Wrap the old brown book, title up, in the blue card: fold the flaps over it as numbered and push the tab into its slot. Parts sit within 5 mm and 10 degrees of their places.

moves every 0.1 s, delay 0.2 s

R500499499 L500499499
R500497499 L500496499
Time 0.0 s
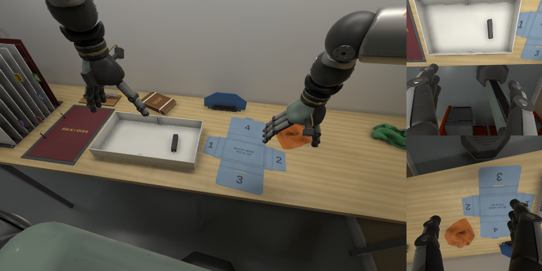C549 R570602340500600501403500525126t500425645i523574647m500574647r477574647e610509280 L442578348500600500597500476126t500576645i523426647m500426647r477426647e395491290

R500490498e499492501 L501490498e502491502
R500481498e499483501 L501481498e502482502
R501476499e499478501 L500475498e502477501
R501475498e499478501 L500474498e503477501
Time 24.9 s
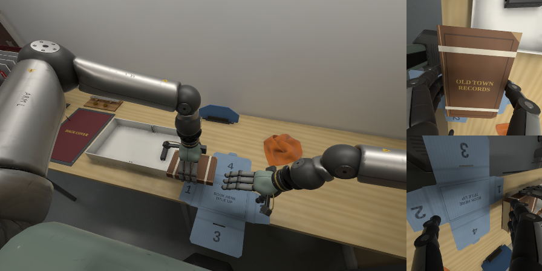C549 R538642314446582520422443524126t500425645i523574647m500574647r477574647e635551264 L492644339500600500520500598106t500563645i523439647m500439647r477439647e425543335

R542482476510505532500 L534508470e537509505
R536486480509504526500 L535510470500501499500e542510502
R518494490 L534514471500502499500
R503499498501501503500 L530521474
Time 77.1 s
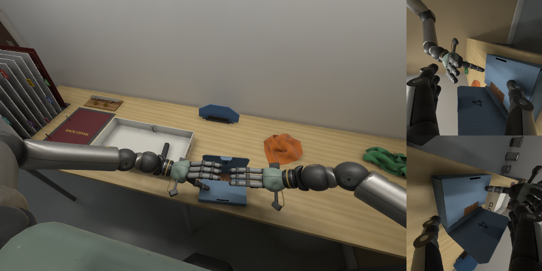C549 R541647328423559523438423489126t500425645i523574646m500574647r477574647e635587248 L508644325595524482476597504126t500574646i523426647m500426646r477426647e385577308

R510484538489499512500 Lt500513493
R507486541491499509500 Lt500514492
R499488538495499505500
R490492528498500502500e482493530
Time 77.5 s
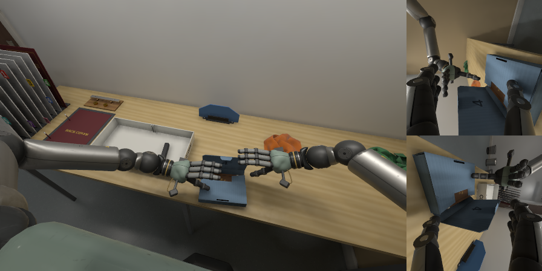C549 R546639343411543512457410502126t500425645i523574647m500574647r477574647e627587265 L508644325595524482476597504126t500574646i523426647m500426646r477426647e385577308

R483496514 Lt500515492
R480497502
R485496488
R493494475501500502500
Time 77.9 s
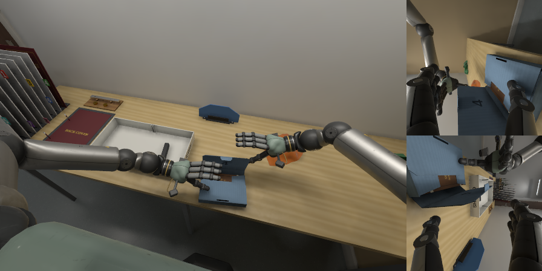C549 R542637353409540510460409505126t500425645i523574647m500574647r477574647e622585273 L508644324595524482476597504126t500574645i523426647m500426646r477426647e385577307

R499494470501500504500
R501496470500500504500 Lt500515492
R501500475500500504500
R500503479500500505500
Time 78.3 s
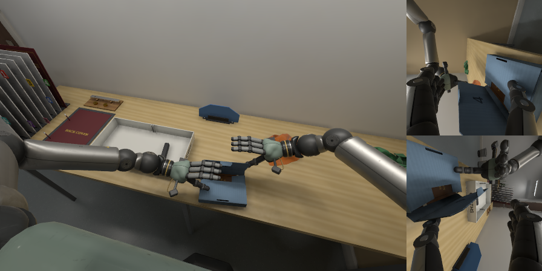C549 R538635345408538510462408504126t500425645i523574647m500574647r477574647e626588265 L508644324595524482477597504126t500575645i523426647m500426646r477426647e385577307

R501505483500500505500
R502506487501500505500 Lt500515493
R501504492t500499500
hold
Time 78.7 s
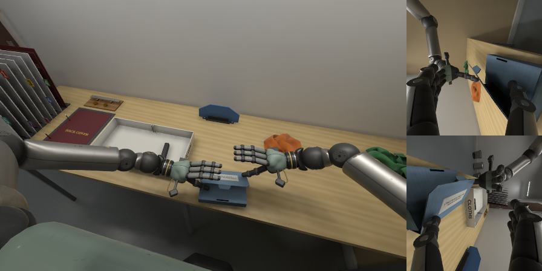C549 R539635336406532510468405504126t500425645i523574647m500574647r477574647e629591257 L508644324595524482477597504126t500575645i523426647m500426646r477426647e385577308

R500500499
Lt500516491
hold
L497504499
R501500500t500498499 L495503499500499500500
R500502498 L489502500
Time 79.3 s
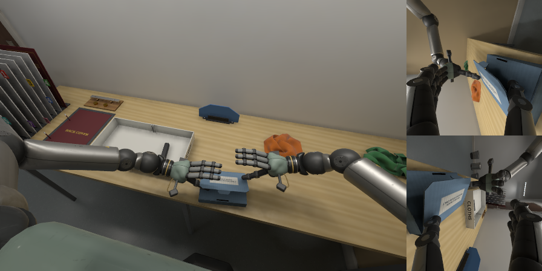C549 R539636334405530511470405503126t500425645i523574647m500574647r477574647e629592255 L508644325595524482477597504126t500575646i523426647m500426646r477426647e385577308

R499505496 L483501500500499501500t500516491
R499505495t500497499 L479500499
R499505496 L478500499
R499504497 L478499496500499501500
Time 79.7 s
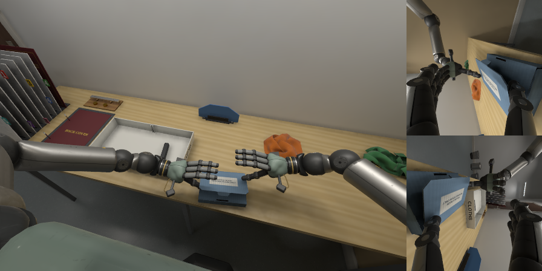C549 R539638333405530510471404503126t500425645i523574647m500574647r477574647e629592254 L504643324596523483478597504126t500578644i523426647m500426646r477426647e381575304

R500503498 L478498491500498501500t500511493
R500502498 L486495474505496501500t500496502
L496496455512495501500t500489506
R500501497500500501500 L512499452515494502500t500488507
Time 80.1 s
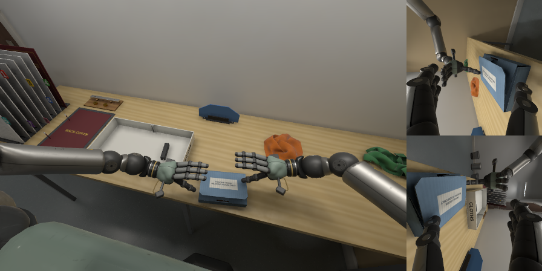C549 R539639333405530510470405503126t500424645i523574647m500574647r477574647e629593254 L496643323596524485477597504126t500589638i523426647m500426646r477426647e377572300

Rt500498499 L528502461515495502500e504512502
R500502499 L537504472514496502500e515522513
L541504481512496502500t500497501e521527518
L541504490509497502500
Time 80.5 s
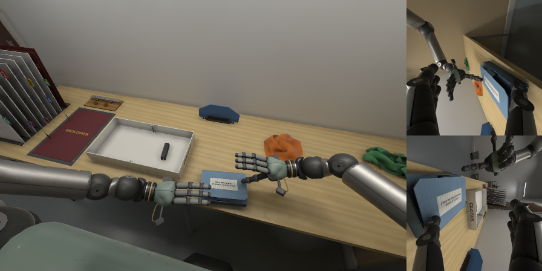C549 R539640333405529510471404503126t500424645i523574647m500574647r477574647e629593254 L500643306596528498473594521126t500579644i523426647m500426646r477426647e373573294

Rt500497498 L540505498507498502500
L528503501505499501500
L511500501
hold
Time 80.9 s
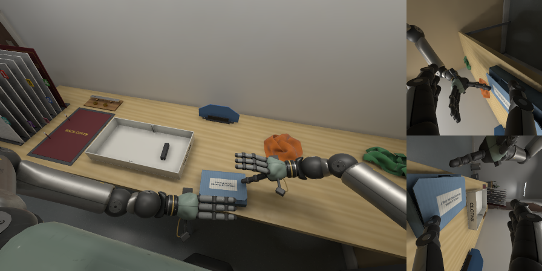C549 R539640332405529510471404503126t500425645i523574647m500574647r477574647e629593254 L520645301595531506469589534126t500575645i523426647m500426646r477426647e386587303

hold
R500501499
R500502499
R500502499
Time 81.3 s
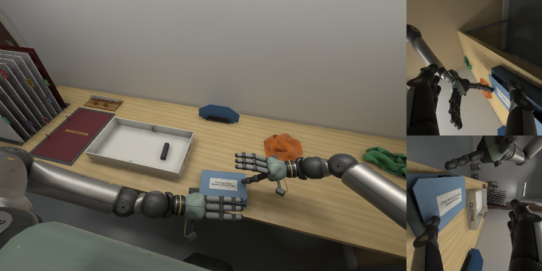C549 R539640332405529510471404503126t500424644i523574647m500574647r477574647e629593254 L521645301595531507469588535126t500576645i523426647m500426646r477426647e386587303

R500502499
R500502499
Rt500497499
hold
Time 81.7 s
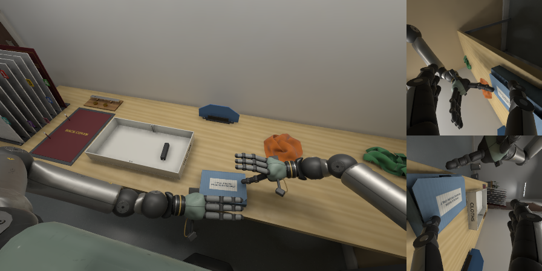C549 R539641332405529510471404503126t500425645i523574647m500574647r477574647e629594254 L521645301595531507469588535126t500576645i523426647m500426646r477426647e386587303

hold
hold
R499501499
R499503499
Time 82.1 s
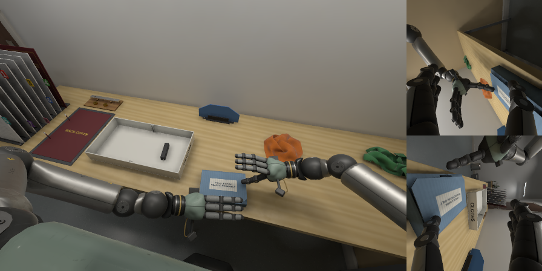C549 R539641332405529510471404503126t500425645i523574647m500574647r477574647e629594254 L521645301595531507469588535126t500576645i523426647m500426646r477426647e386587303

R500504499
Rt500496498
R499503499t500494498
hold
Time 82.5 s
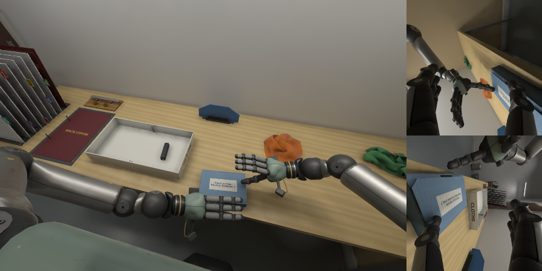C549 R539642332405529510471404503126t500426646i523574647m500574647r477574647e628594254 L521645301595531507469588535126t500576645i523426647m500426646r477426647e386587303

R498502499t500492497
hold
R498501499t500491495 L498498499499500501500
R499496499t500490495 L488491497496500503500
